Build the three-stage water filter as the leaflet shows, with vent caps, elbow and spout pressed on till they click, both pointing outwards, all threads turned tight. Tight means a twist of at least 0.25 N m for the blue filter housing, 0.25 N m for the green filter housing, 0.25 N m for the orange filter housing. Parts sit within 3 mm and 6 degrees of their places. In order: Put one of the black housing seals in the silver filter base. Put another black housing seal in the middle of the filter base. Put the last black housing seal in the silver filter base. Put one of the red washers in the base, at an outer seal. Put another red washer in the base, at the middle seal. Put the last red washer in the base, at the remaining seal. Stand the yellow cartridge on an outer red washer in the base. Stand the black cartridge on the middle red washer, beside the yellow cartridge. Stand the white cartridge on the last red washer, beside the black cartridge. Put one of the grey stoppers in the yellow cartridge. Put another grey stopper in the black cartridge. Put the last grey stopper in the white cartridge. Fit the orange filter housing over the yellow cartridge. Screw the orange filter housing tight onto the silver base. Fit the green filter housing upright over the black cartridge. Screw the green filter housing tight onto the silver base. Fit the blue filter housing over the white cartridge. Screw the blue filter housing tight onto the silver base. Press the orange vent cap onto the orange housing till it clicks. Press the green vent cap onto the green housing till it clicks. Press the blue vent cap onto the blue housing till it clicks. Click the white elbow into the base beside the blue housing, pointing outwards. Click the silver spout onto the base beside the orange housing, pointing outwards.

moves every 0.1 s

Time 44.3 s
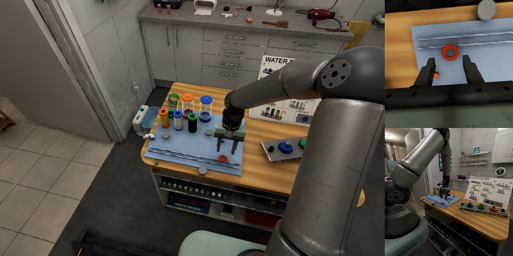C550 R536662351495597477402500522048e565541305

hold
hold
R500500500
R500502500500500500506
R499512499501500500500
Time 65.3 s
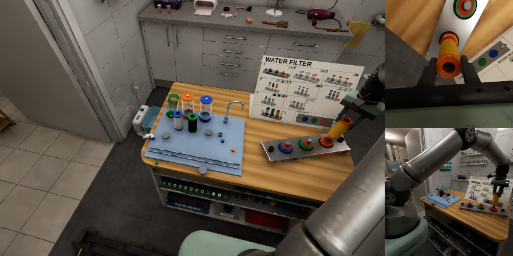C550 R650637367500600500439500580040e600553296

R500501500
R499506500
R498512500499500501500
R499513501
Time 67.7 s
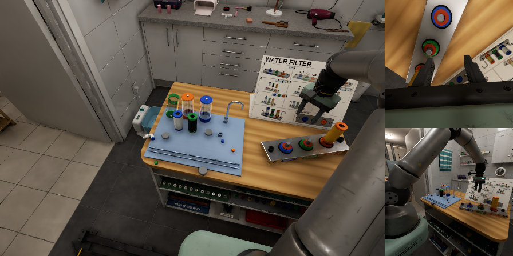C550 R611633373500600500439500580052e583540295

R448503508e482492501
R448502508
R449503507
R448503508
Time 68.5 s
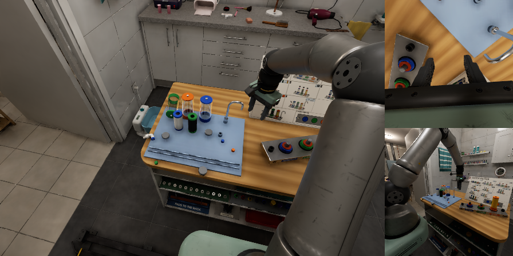C550 R564636380500600499439500580052e565536300

R449503507
R449503508e483503509
R449503508e483505510
R449503508e481506511
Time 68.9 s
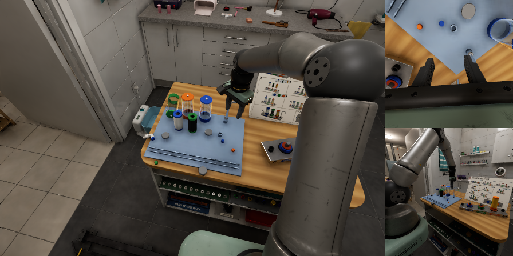C550 R541637384499600499440500580052e557537304

R448502508e479506511
R449503508e478508512
R449503508501500500500e478510512
R449503508
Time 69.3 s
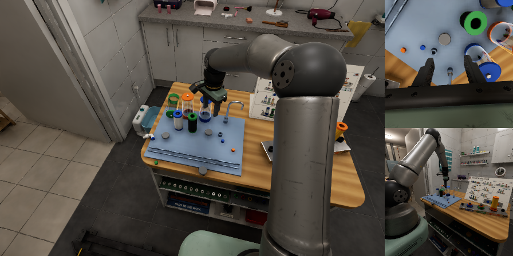C550 R518638387500600500440500580052e547541309

R452508507
R458517506500500500500
R471517504
R488509502
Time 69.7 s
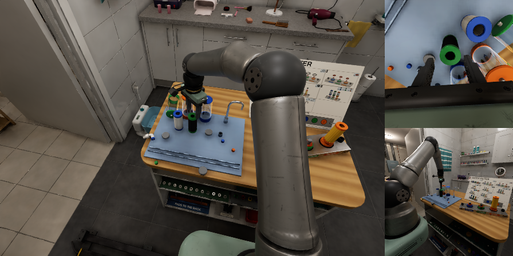C550 R503644389500600500440500580052e538547315

hold
hold
hold
R499511500500500500506
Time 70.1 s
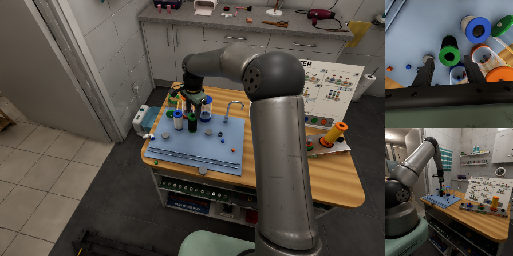C550 R503645390500600500440500580052e538548315

R499523501
R499524501
R500518500
R500509500
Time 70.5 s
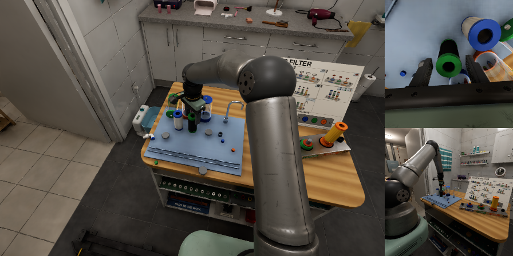C550 R502654390500600500440500580058e537551318

hold
hold
R501500500500500500475
hold
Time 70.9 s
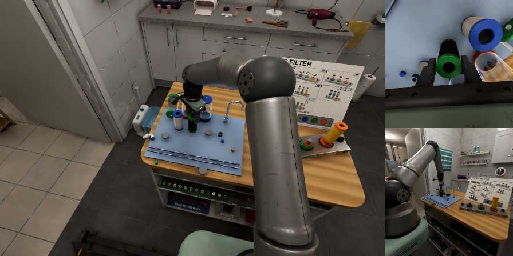C550 R502654390500600500440500580041e537552319

hold
hold
R501497499
R508482498
R518468496500500500490
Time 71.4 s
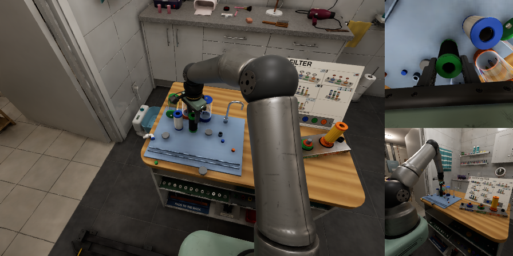C550 R504651389500600500440500580041e538550317

R533474493
R545488490e526483486
R549494490e528486486
R549494490
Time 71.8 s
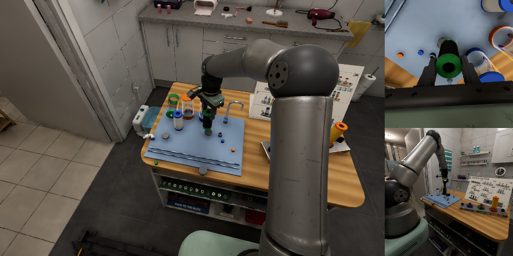C550 R522644386500600500440500580040e548542310

R549494489
R550493489
R550494489
R550494490
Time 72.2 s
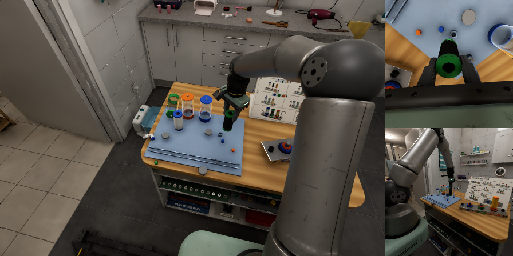C550 R544641381500600500440500580040e557537303

R550494490
R550494489
R549495489
R549494490e521498489
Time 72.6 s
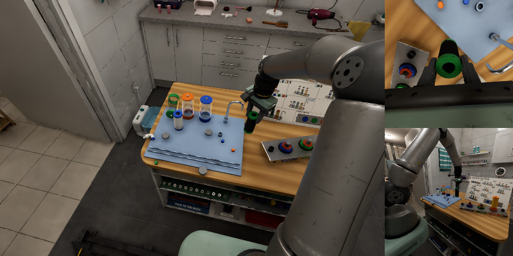C550 R566638376500600500440500580040e565534298

R549494490
R550494490
R549494489
R550495489
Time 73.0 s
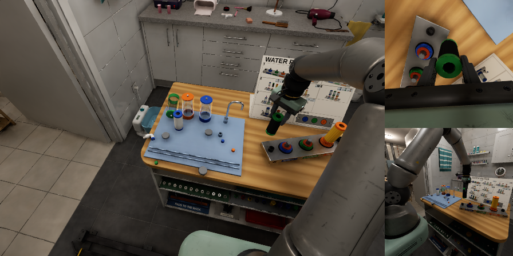C550 R589636371500600500440500580040e574534293

R549494490
R549494490
R550494489
R549496489
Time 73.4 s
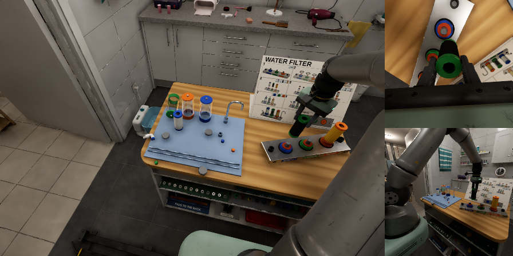C550 R611633367500600500440500580040e581536290

R543505491e522510497
R536513493
R521510496
R506503498
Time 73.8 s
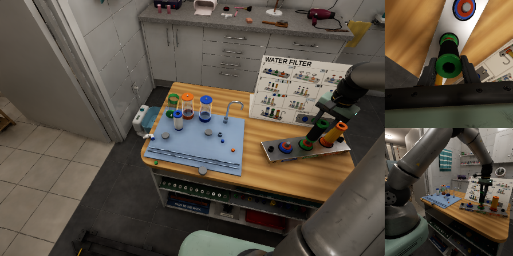C550 R626637363499600500440500580040e589540290

hold
hold
R500506501
R500512501
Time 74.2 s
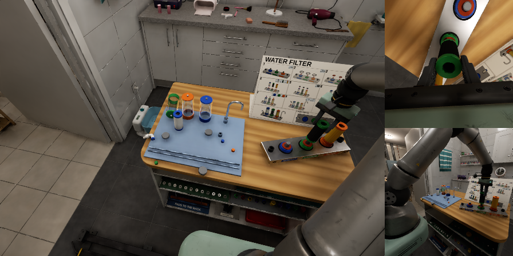C550 R626637363500600500440500580040e590540290

R500513501500500501500
R499511500
R499511500
R499510500
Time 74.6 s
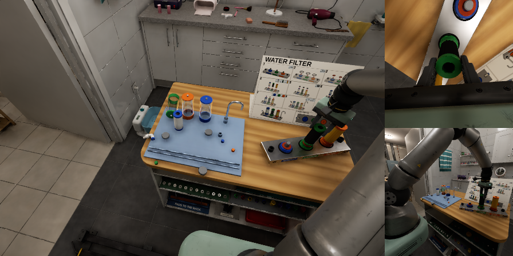C550 R626643363499600500440500580040e591542292

R500506500
hold
hold
R499500499500500500512
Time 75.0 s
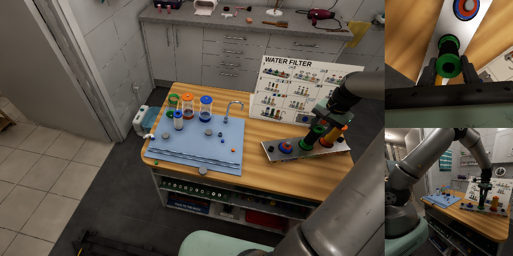C550 R626644364499600500440500580040e591543292

hold
R500500500
hold
R499488500
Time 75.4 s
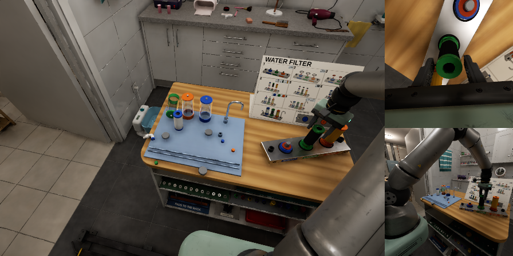C550 R626645363499600500440500580052e591543292

R496466501
R484462503
R464478508
R450494511
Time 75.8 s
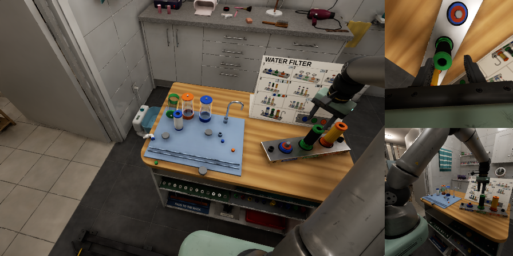C550 R618632365499600500440500580052e584537290

R446501511
R447503511
R447503512
R446504511e484497506
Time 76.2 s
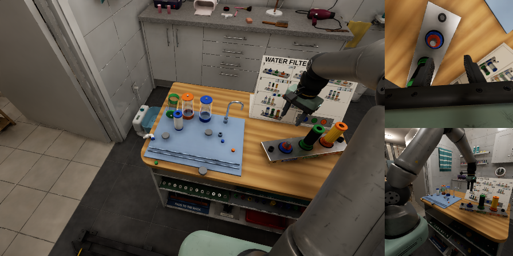C550 R594633370500600500440500580052e575534292

R446503511
R448503511
R447503512
R447503511
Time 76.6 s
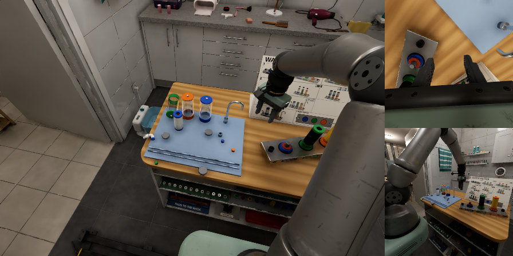C550 R570634375500600500440500580052e567534296

R447503511
R447503511
R446504511
R447503512e483508514
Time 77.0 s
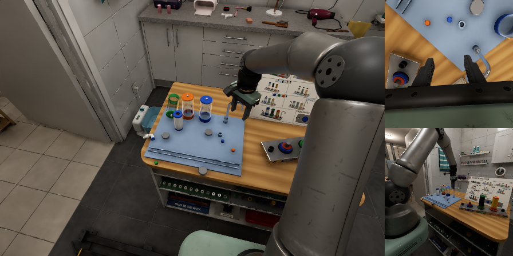C550 R546636380500600500440500580052e557535301

R447503512
R447503511
R446503511
R447503511
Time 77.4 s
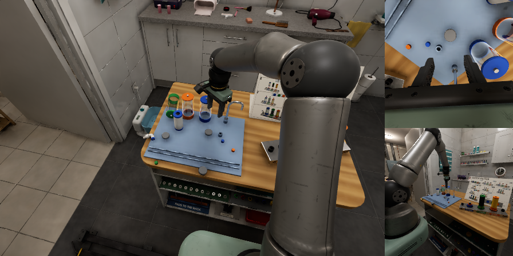C550 R522637386500600500440500580052e548540308

R447503511
R447503511
R447504511
R451509511e475522516
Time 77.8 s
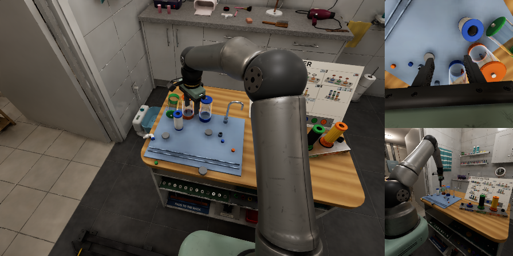C550 R498639390500600500440500580052e536547315

R457517510e477524517
R470518507e483519512
R486509502
hold
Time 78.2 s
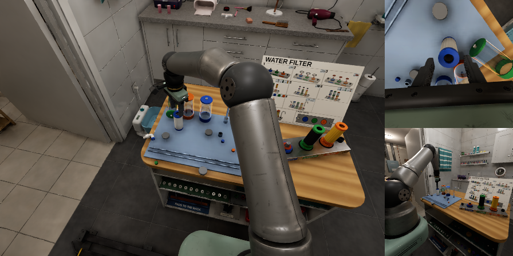C550 R485645393500600499440500580052e528555320

hold
hold
R502512501500500500506
R503523501
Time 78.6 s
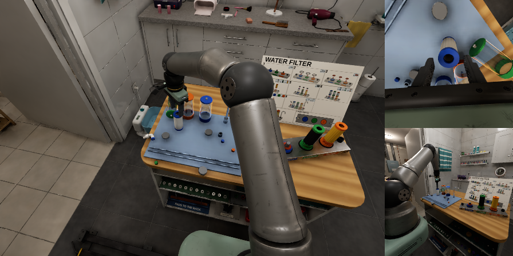C550 R485646394499600500440500580057e528556321

R502524501
R501518500
R500509500
hold
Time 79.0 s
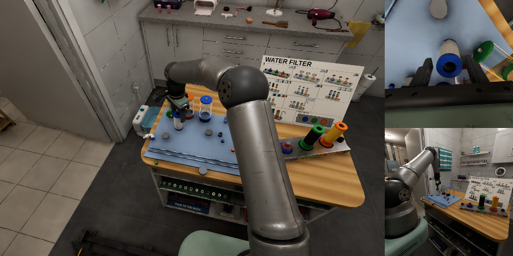C550 R486654394500600500440500580058e528559322

hold
R500500500500500500475
hold
hold
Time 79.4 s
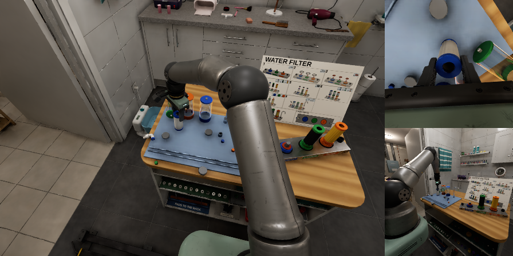C550 R486654394500600500440500580041e528559322

hold
R501497499
R509482497
R520468494500500500490
R535473490
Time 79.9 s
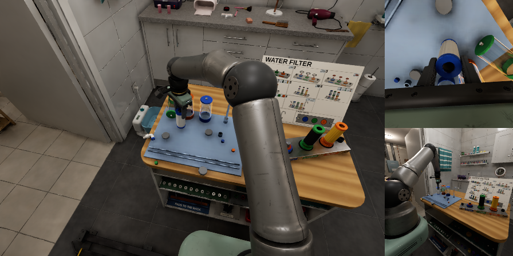C550 R490647392499600500440500580041e531553319

R546487487
R551493486e531479484
R551493485
R551494485
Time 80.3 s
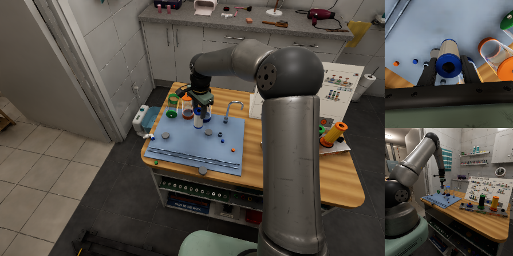C550 R512642386499600500440500580040e543543311

R551494485
R552493485
R552493485
R551493485
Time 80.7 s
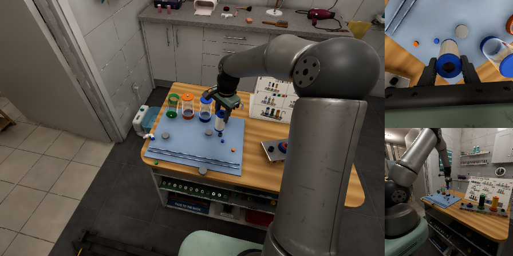C550 R535640379499600500440500580040e553536303

R550494486
R551494486e521492483
R551494485e521493483
R551493485
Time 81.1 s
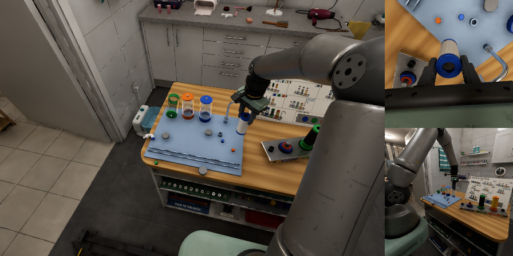C550 R558637373499600500440500580040e562532295

R551493485
R551494485
R551494485
R551493485
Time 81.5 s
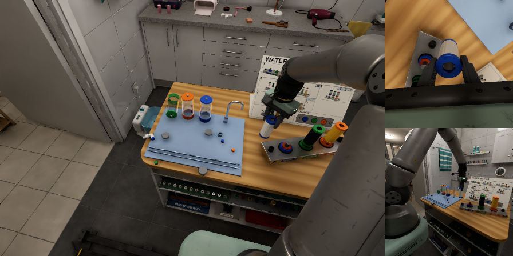C550 R581634366499600500440500580040e569530289

R550495486
R545504487
R538512489
R522510494
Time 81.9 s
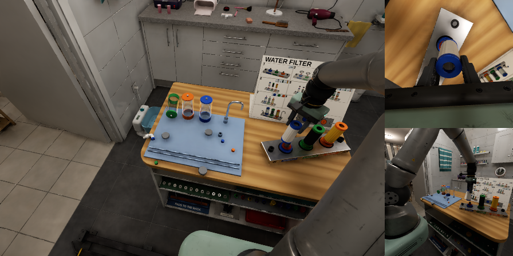C550 R601635360499600500440500580040e576531286

hold
hold
R500499500
hold
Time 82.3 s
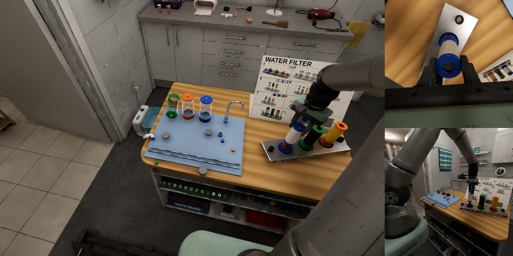C550 R602636360500600500440500580040e577532286

hold
R501506501
R502512501500500501500
R501513500e509506504
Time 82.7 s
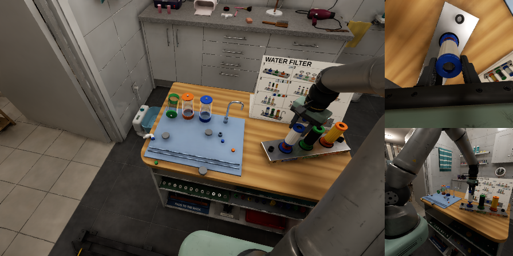C550 R603639360499600499440500580040e578533287

R500512500
R500511500
R500510500
hold
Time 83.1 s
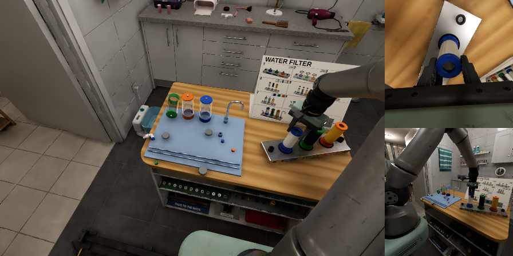C550 R603644360499600500440500580040e580534289

R500502500
hold
hold
R500501500500500500512
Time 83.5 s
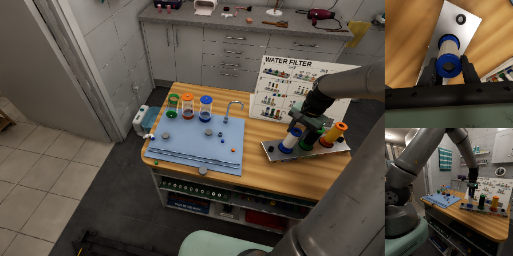C550 R603644360499600500440500580040e580535289

hold
hold
hold
R500487500500499500500
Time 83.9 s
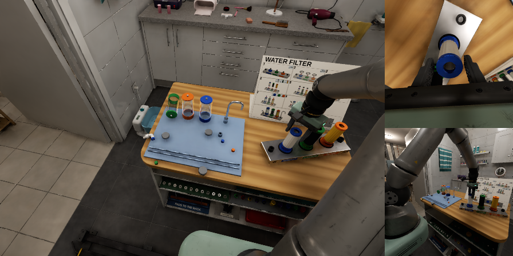C550 R603645360499600500440500580052e580535289

R499465500500498500500
R489458503500495500500
R473468508500492500500
R461488512500491500500
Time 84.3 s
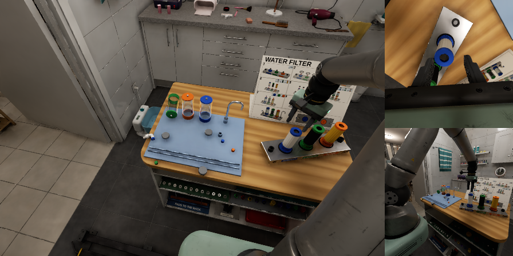C550 R597630362499600500434499575052e575530285

R455505513500491500500
R452515514500492500500
R451518514500492500500
R451518514500492500500
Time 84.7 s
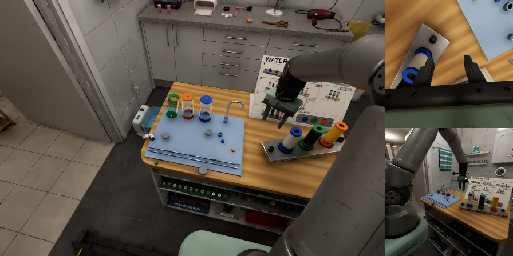C550 R576634368499600500425500566052e569531290

R451518514500493500500e491509518
R451518514500493500500e491510519
R452518514501492500500
R451518514501492500500
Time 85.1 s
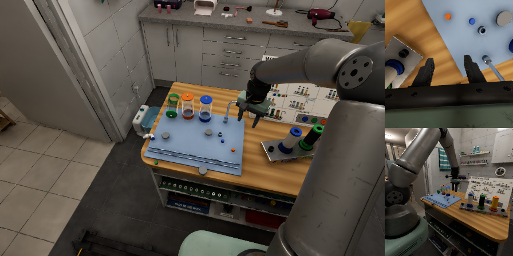C550 R555643374500600500417500556052e564535299

R451518514500493500500
R452518515500493500500
R452518514500492500500
R455521512501492500500
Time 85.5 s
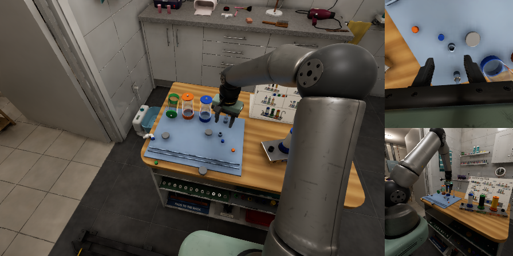C550 R533651380500600499411500546052e556542309

R461528511501492500500
R474525508500494500500
R489512503
hold
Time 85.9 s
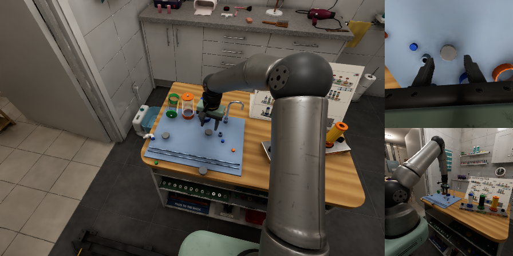C550 R521660383500600499408501539052e550548316

hold
hold
R500512500
R500523499e503511509
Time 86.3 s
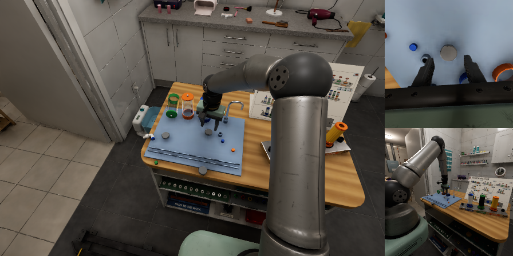C550 R521662384500600500408500539052e550549317

R500523499
R500516500
R499508500
R500502500
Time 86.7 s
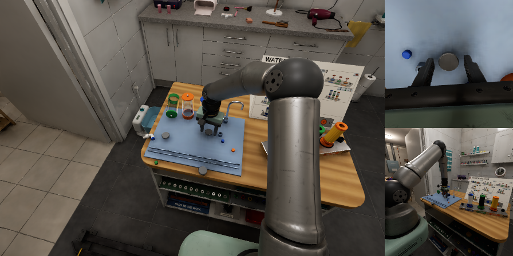C550 R521669383500600500408500539052e550553320

hold
hold
R500500500500500500478
hold
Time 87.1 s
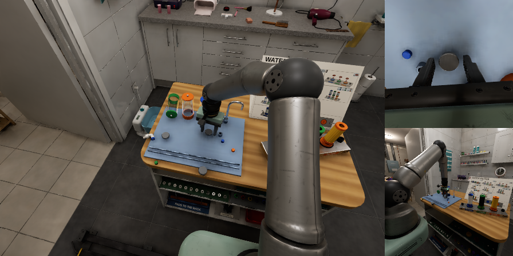C550 R521669383500600500408500539035e550553320

hold
hold
R501497500500500500495
R503478500
R509459499
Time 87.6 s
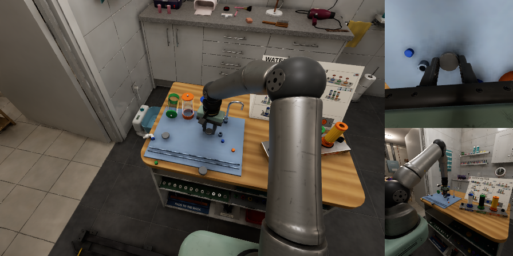C550 R522665383500600500408500539034e551551318

R523458497
R537468495
R545478494
R549484494
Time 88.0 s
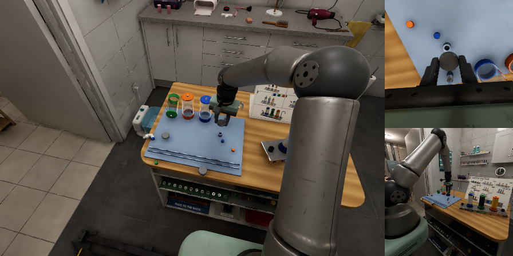C550 R536650381500600500408500539034e558542309

R550487494
R550487494500500500500e524493484
R550487494
R551487494
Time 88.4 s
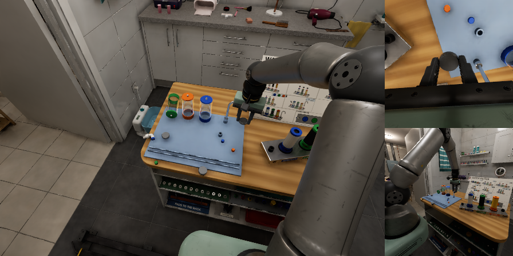C550 R559644378500600500408500539034e568539302

R550486494
R550487493
R550487494
R550487494
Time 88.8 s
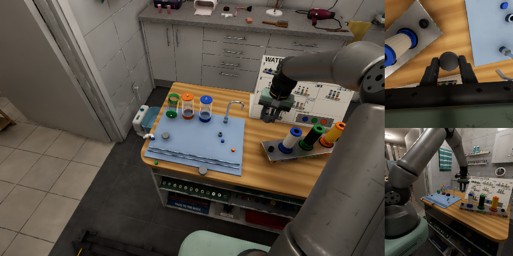C550 R581638376500600500408500539034e576537296

R550487494
R550487494e520503491
R551487494
R551487493
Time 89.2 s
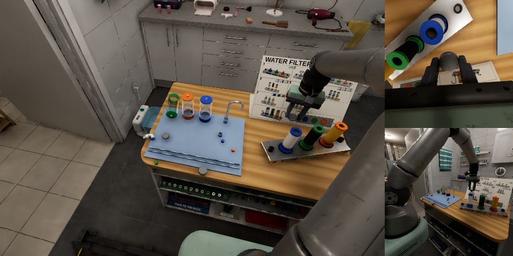C550 R604632373500600500408500539034e584538292

R549487493
R550486494
R551487494
R550488494
